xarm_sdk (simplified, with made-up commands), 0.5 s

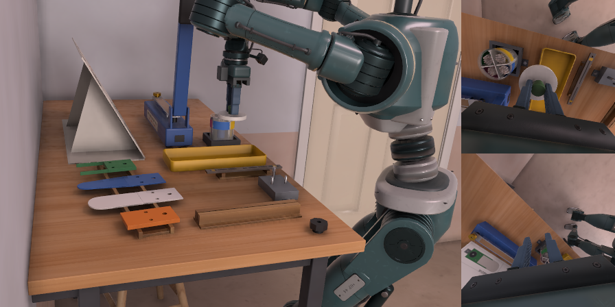R 532 -210 240, 0 -1 -100, -97 -24 0, 28. L 417 46 134, 0 1 -100, -72 70 1, 25. Base. Camera -140 1199 438, 41 -85 -32, -89 -45 6
right.set_servo_cartesian([532.1, -210.4, 240.2, 179.8, -0.6, -76.1])
right.set_gripper_position(218)
left.set_servo_cartesian([416.6, 45.7, 134.0, 179.3, 0.3, -134.2])
left.set_gripper_position(190)
base.move(0.0, 0.0, 0.0)

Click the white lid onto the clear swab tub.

right.set_servo_cartesian([532.0, -210.2, 239.9, 179.8, -0.5, -76.1])
left.set_servo_cartesian([428.8, 12.9, 128.7, 179.7, 0.5, -129.2])
left.set_gripper_position(165)
base.move(-0.1, 0.0, 0.0)
